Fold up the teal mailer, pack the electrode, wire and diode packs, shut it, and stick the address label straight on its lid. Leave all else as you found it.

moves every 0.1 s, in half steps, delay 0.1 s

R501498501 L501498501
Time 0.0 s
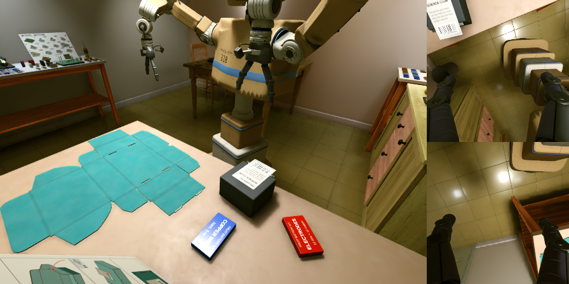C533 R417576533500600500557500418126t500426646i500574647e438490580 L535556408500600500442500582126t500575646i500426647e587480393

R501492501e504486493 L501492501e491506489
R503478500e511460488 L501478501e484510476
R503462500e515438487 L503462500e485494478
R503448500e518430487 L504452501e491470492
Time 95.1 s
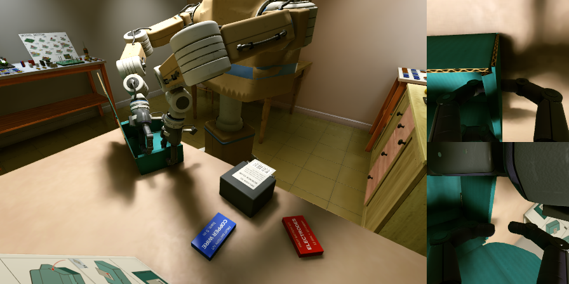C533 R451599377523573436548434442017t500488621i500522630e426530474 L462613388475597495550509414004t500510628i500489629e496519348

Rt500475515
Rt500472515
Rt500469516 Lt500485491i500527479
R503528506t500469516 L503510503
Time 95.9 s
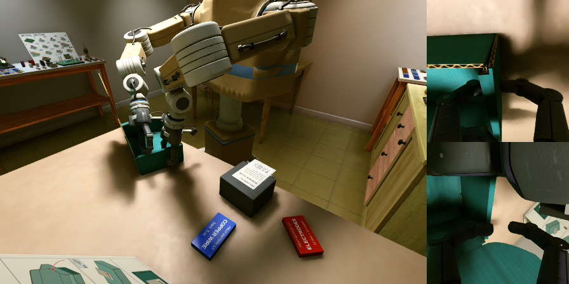C533 R451599377523573436548434442019t500486622i500522630e426530474 L462614388475597495550509414005t500510626i500488630e497520348

Rt500465515
R504526504t500464514
R504504501 L503506503
R506482503t500464513 L503502503
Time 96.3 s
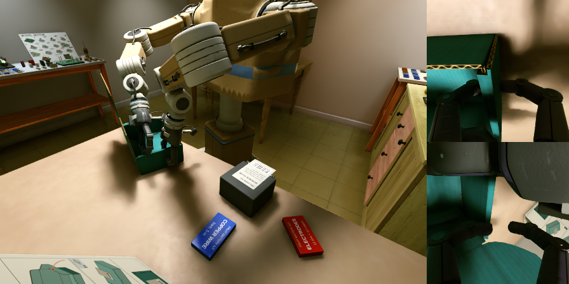C533 R451599377523573436548434442021t500484624i500522630e426530474 L462614388475597495550509414004t500509626i500488631e497520348

R499472521504502501500t500468511e483476512 L503500503
R489474547507502504500t500474508e473470526 L504498501
R485470574511502505500t500505500e465466541
R478478597517502508500t500524495e462464552 Lt500486493i500528477
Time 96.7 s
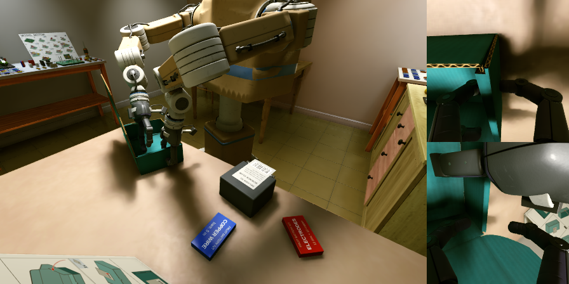C533 R450594382521576439549438439055t500450637i500522630e422525476 L462614388475597496550509414004t500509626i500488631e496520348

R469488606519502509500t500525493e465468555
R461494606519502509500t500515494e469472556
R455500603519502506500e472472559
R451500599519502506500
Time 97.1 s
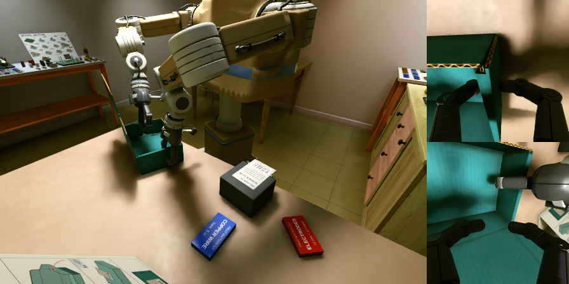C533 R443591403515584449551449431030t500475631i500522630e415518488 L462614388475597495550508414004t500509627i500488631e496520348

R448502599519502506500t500501500
R448502602520502508500
R451502599520502508500 Li500529475
R451502599519502506500
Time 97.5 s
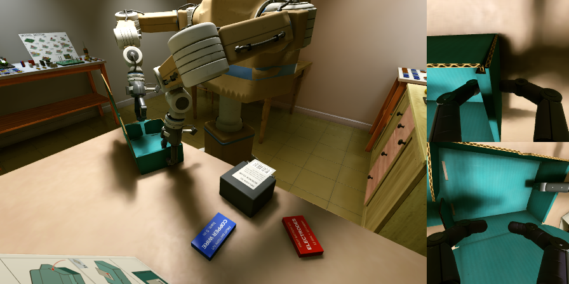C533 R434592421510590458552459425028t500477630i500522630e410513502 L462614388476597495550508414004t500509627i500488631e496520348

R449502598519504506500e493476554
R451506596519504506500
R455526586516502507500
R460546572513500504500
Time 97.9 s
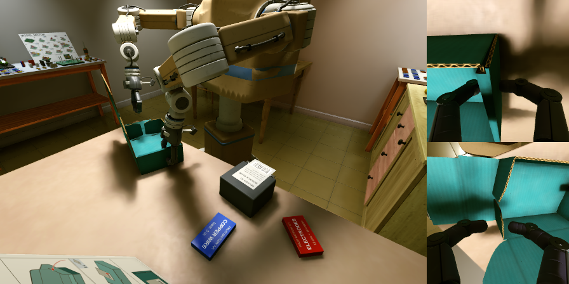C533 R423593443505595470552472419028t500477630i500522630e409509515 L462614388476597495550508414004t500509627i500488631e496520348

R463558566511500502500
R464562565510500501500
R465564563509502503500
R468560558509502503500
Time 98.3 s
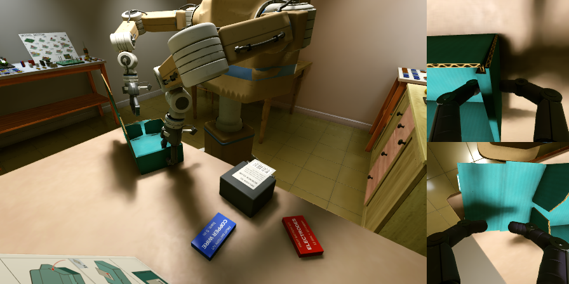C533 R413605460503598479552481417028t500477630i500522630e409514524 L462614388476597495550508414004t500509627i500488631e496520348

R481536535
R493510513
hold
hold
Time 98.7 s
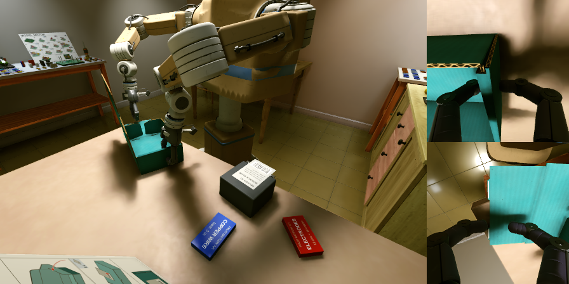C533 R408614469502598483551484416028t500477630i500522630e410518528 L462614388476597495550508414004t500509627i500488631e496520348

hold
hold
R503498497
R504496496
R504496496
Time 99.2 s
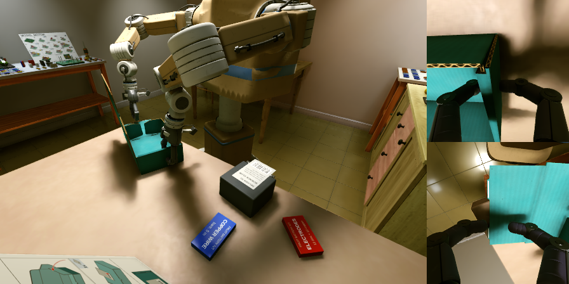C533 R408614468502598483551484416028t500477630i500522630e410518528 L462614388476597495550508414004t500509627i500488631e496520348

Re498494490
hold
hold
R504518501
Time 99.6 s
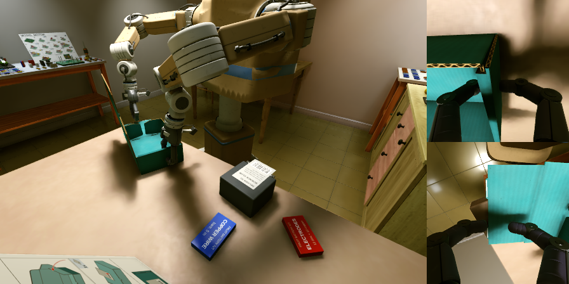C533 R408614468502598483551484416028t500477630i500522630e410517527 L462614388476597495550508414004t500509627i500488631e496520348

R504536501
R511528488
R516506477
R515482481494498497500
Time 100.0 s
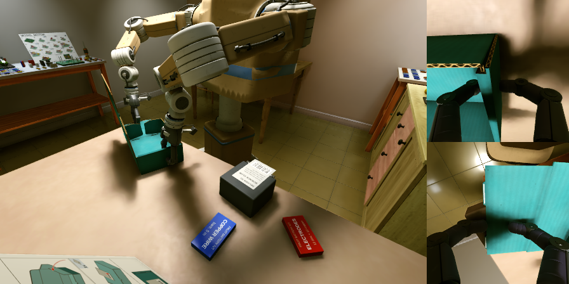C533 R409619467502599483551484416029t500476630i500522630e410521525 L462614388476597495550508414004t500509627i500488631e496520348

R512466484488498492500
R509460487486498492500t500505498
R509462487486498492500t500508497
R512466484487500493500t500509497
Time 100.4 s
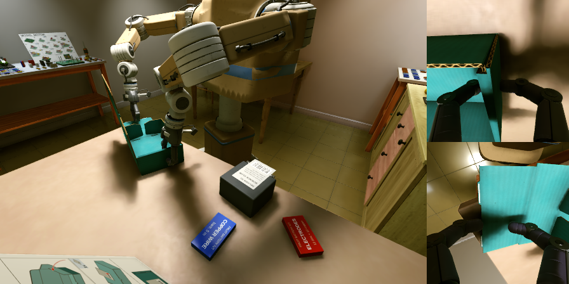C533 R410613465506597476552477418034t500471632i500522630e410519528 L462614388476597495550508414004t500509627i500489631e496519348

R513466480487500493500t500510497 L499500504
R520462470486498492500t500510497
R528454458484498491500t500510497
R535460448485498489500t500509498
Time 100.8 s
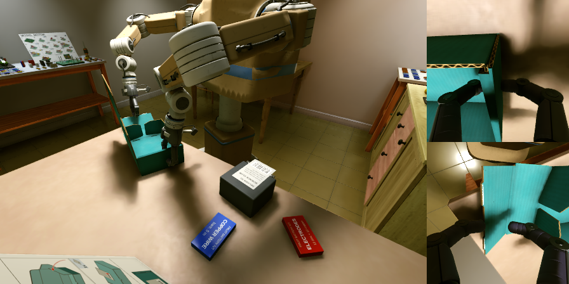C533 R413606460511594468550467420029t500476629i500522630e411517532 L462614387476597494550508414004t500511628i500490631e496519348

R536472446488498492500t500499501i500495500e495496476
R528488461t500494502
R519502477499500501500t500493502
R507512496502500504500i500495500
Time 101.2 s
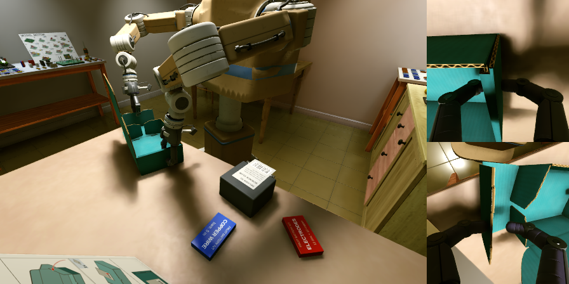C533 R418601451515591462549460423025t500476629i500518630e410516529 L462614388476597495550508414004t500511628i500490631e496519348

R499514507504500507500
R493514513506500505500i500495500
R493510513507502504500i500495500
R495508511509502505500i500495500
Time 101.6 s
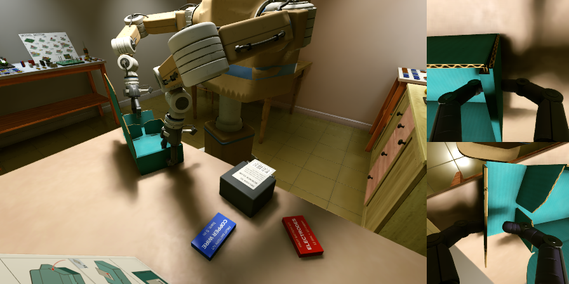C533 R417605453511593465551465421023t500474630i500513630e410517527 L462614388476597495550508414004t500511628i500490631e496520348

R496508510509500505500i500495500
R495508511509500505500i500495500
R495508511507502504500i500495500
R497504506504502504500t500506500i500498499
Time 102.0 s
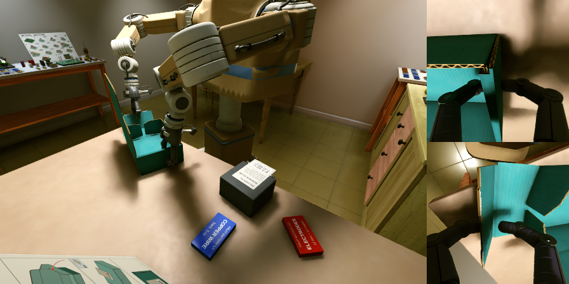C533 R416607456508595471551471419017t500474630i500507630e410517525 L462614388476597495550508414004t500511628i500490631e496520348

R501500501t500512496i500491493
Rt500518492i500483486
Rt500519489i500478481
Rt500513493i500483487
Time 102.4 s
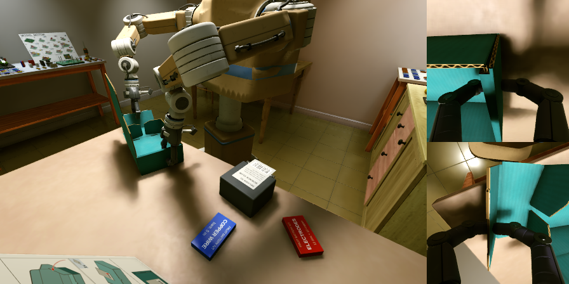C533 R415608456507596472551473418000t500484627i500500625e410517525 L462614388476597495550508414004t500511628i500490631e496520348

Rt500516492i500479485
hold
Rt500517491i500477483
Rt500517490i500476481
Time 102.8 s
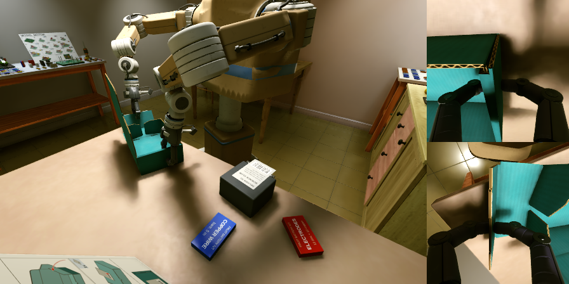C533 R415608456507596472551473418000t500485628i500500627e410517525 L462614388476597495550508414004t500511628i500490631e496520348

R503500503
hold
Rt500517488i500476478
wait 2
R504468493502498504500t500516490i500478481 Lt500485491i500525478
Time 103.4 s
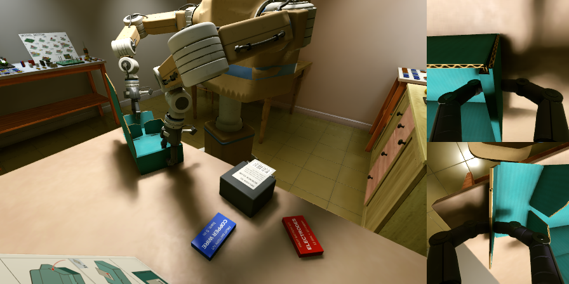C533 R415608456507596472551472418000t500486629i500500628e410517525 L462614388476597495550508414004t500511628i500490631e496520348

R509438484504498507500t500513492i500481485 Lt500488493i500521482
R519430474510500510500t500511493i500483487 Lt500490495i500519485
R526434461513502509500t500510494i500485489 Lt500491496i500517487
R532444451514502508500t500509495i500487490e503450407 Lt500492496i500515488e501502499
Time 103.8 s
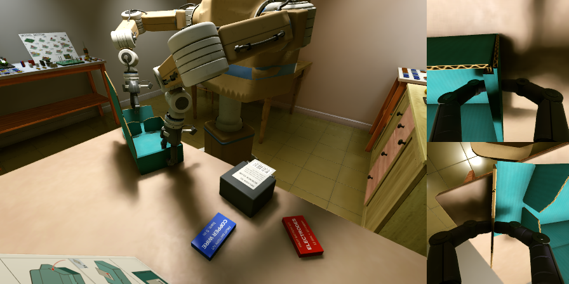C533 R417599454503597475552477418000t500485629i500500629e409512521 L462614388476597495550508414004t500511628i500490631e496520348

R536454444514500508500t500509495 Lt500492497i500514490
R536466444512500508500t500508496i500488491 Lt500493497i500513490
R535476448510502507500e522472409 Li500513491
R530486457507502504500i500489491e526470423 Li500512491
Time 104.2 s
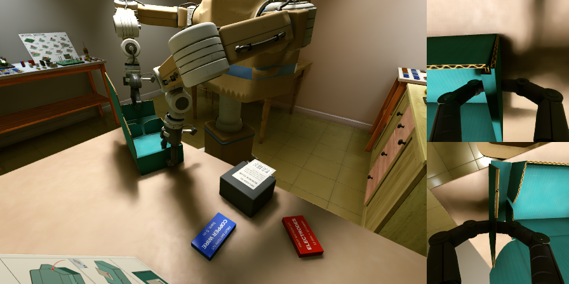C533 R422590445497599484553488416000t500485629i500500629e410503502 L462614388476597495550508414004t500511628i500490631e496520348

R520492470t500506497i500491493 Lt500494498
R499498507490498493500t500502499i500497498
R477502542475496485500t500499500i500501500
R467506562467496480500t500497500i500503500
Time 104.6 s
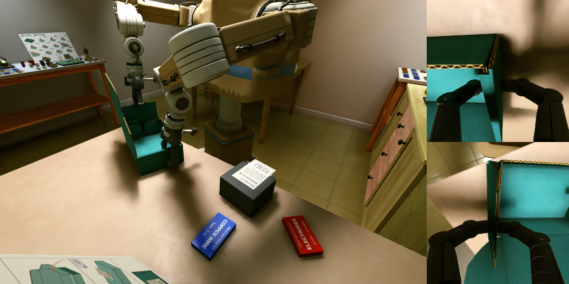C533 R426588438496599486552490415000t500485630i500501629e413499495 L462614388475597495550509414005t500511628i500489630e496520348

R464510565465496478500t500495500i500505500 Li500512492
R464514562467496480500t500485500i500523500
R464516562467496480500t500485501i500522501
R464512565467496480500t500492501
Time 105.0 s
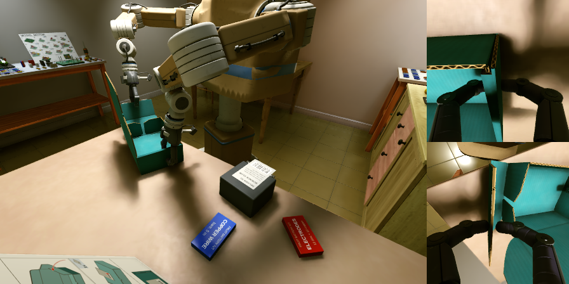C533 R419590451511592463551463423014t500477630i500508630e410508528 L462614388476597495550508414004t500510628i500489630e496520348

R468508563468496481500t500502501
R471518558468496481500t500506499
R475532548467496480500t500505499
R484550529467496480500
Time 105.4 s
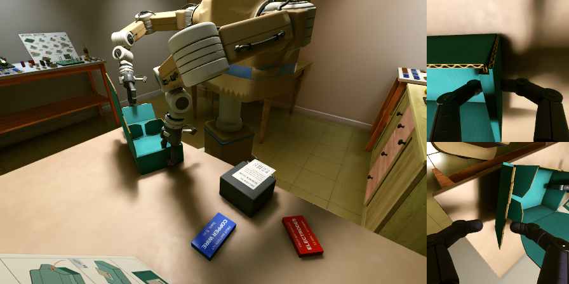C533 R411593464525578443546438436036t500472631i500525631e417515549 L462614388476597495550508414005t500510628i500489631e496520348

R497564509467496480500
R519554477468496481500
R537538449470498483500
R546516431480500489500e496542463
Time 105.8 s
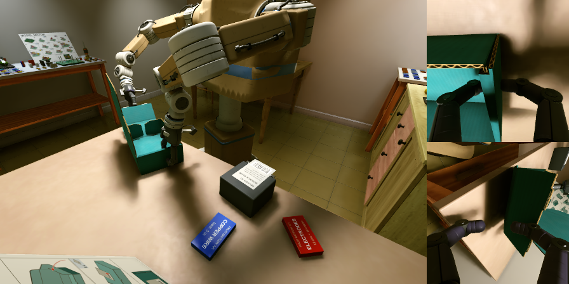C533 R410604466536560429538421453034t500474630i500525631e418526548 L462614388476597495550508414005t500510628i500489631e496520348

R548500425
R548488425
R548482425
R543472434509502505500 Lt500494497i500511493
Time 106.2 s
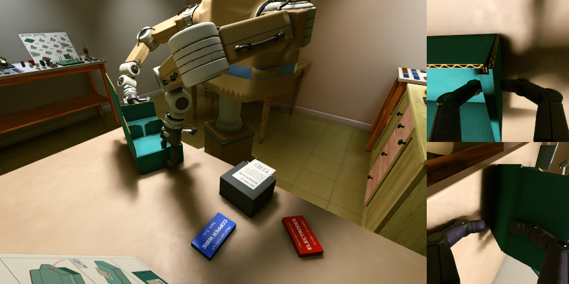C533 R420606450541549423533413463034t500475630i500525630e417533541 L462614388476597495550508414005t500510628i500489631e496520348

R540464439519502512500
R534470449526502516500
R527480459529504519500i500501501
R522494474530504520500i500506504
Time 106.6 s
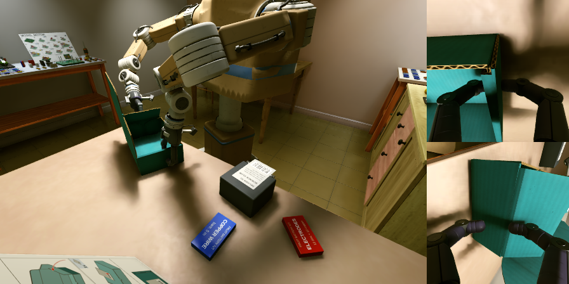C533 R427601437536560428538420453029t500475630i500520627e414530535 L462614388476597495550508414005t500511628i500490630e496520348

R515502487530504523500i500506505
R511506497532504524500i500506505
R510508498532504524500t500506500i500498503e485466431
R510508498532506524500t500502500i500499501e489468421
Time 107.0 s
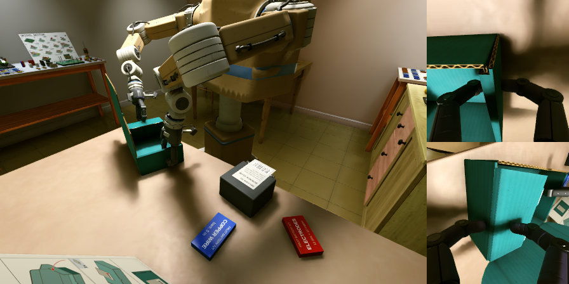C533 R430601434523578442547439436034t500475630i500525630e411524526 L462614388476597495550508414005t500511628i500490630e496520348

R508510500532506524500t500504499i500494498
R507512501531506526500i500494497
R507514504531506526500i500496498
R506514505531508526500i500497499
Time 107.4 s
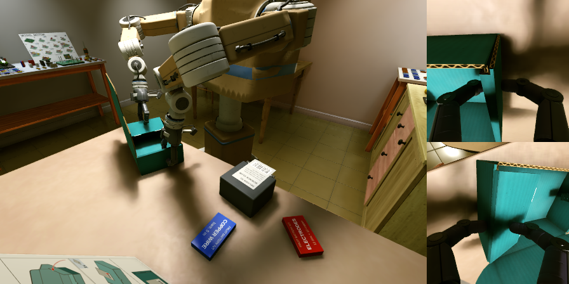C533 R430603435506591460553463424029t500477629i500523630e410518510 L462614388476597495550508414005t500511628i500490630e496520348

R504516507531508526500 Lt500495498i500508496
R503520508525506523500t500502500i500498501 Lt500498500i500503499
R505526510520506519500 Lt500501500i500499500
R506532514516504515500 Lt500504500i500497500
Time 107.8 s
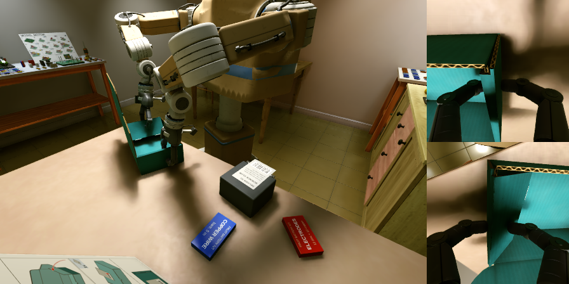C533 R431606436487597479553489416024t500479629i500521628e413516491 L462614388475597495550509414005t500511628i500489631e496520348

R506532514510504510500t500502500i500497500 L501498501t500506501i500496500
R503522511506502505500t500503500i500496500 Lt500511502i500489499
Ri500494499 L501496501i500489499
R500504506t500503500i500493498 Lt500505501
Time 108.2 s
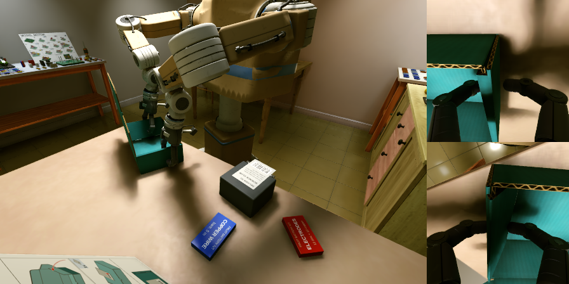C533 R431612438479597487552499415022t500481628i500520629e417519483 L462614388475597495550509414017t500517629i500483631e496520348

Rt500503499i500492497 L501496501i500498500
Rt500504499i500492497 Li500501500
Ri500491496 Li500502500
Rt500505499i500490496
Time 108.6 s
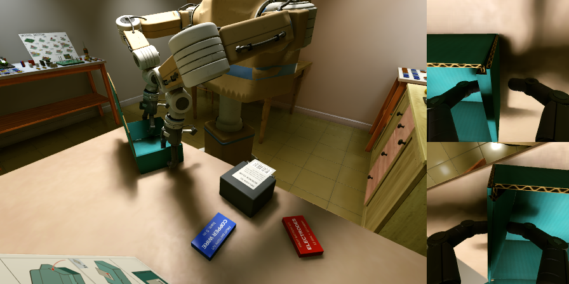C533 R431612438479597487552500415020t500482628i500519629e417519483 L462614388475597495550509414029t500522630i500476630e496520348

Ri500489495
Rt500506499i500488495 L499482501497502500500
Ri500488494 L493450504494504497500
Rt500506499i500487494 L486424509500506500500
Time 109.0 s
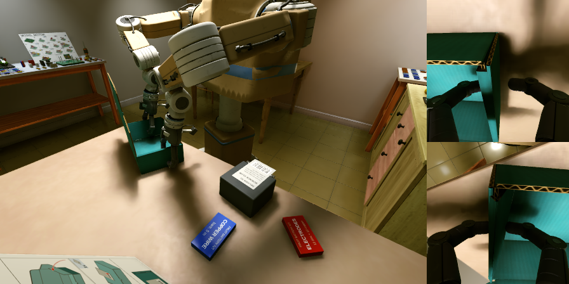C533 R431612438479597487552500415017t500484627i500517629e417519483 L462612388475597495550508414028t500522630i500478630e496519348

Rt500507499i500487494 L481414515514506505500
Ri500486493 L470426529529508510500
Rt500507498i500486492 L449450551533508512500e520492475
Rt500507498i500485491 L433470569532508513500e500512500
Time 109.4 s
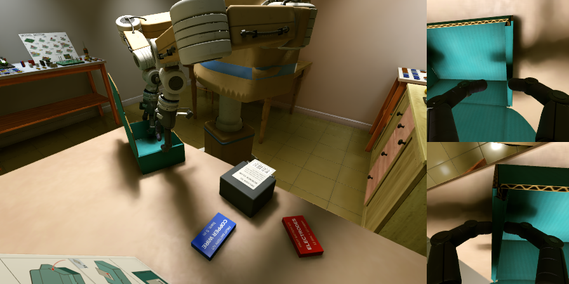C533 R431612438479597487552500415011t500487627i500515629e417519483 L458598391473596502546514412028t500522630i500478630e499510344

Rt500508498i500484490 L423478579533508514500e492522509
Ri500484490e500498500 L425484580532506513500
R503498503497500497500t500507499i500483489 L428492583529506513500
R501498501494500497500t500508498i500482488 L428496583527506515500
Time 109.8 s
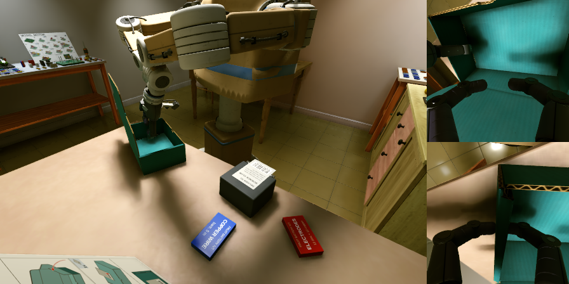C533 R431613438479597487552500414005t500490626i500512629e417519483 L443592405465590526539539416028t500522630i500478630e497513347

R503498503493500496500i500481487 L428500583526504513500
R501498501493500496500t500509497i500479485 L436500577522504512500
R501500501493500496500 L448502567517502511500
R501500501494502497500t500510496i500477483 L459502558512502508500
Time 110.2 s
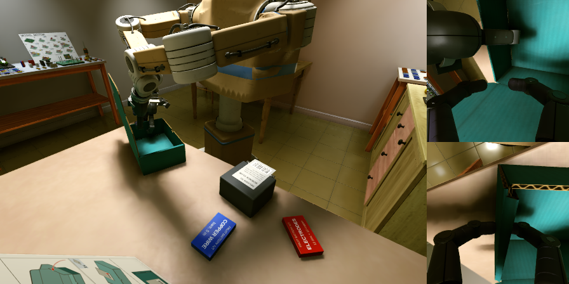C533 R431612438482597483552495415004t500491627i500512630e416519487 L426591425459579545530558425028t500522630i500478630e491521355

L465502555510502507500
R501500501499500499500t500511496i500476481 L473502546
L488500524503500503500
Ri500475479
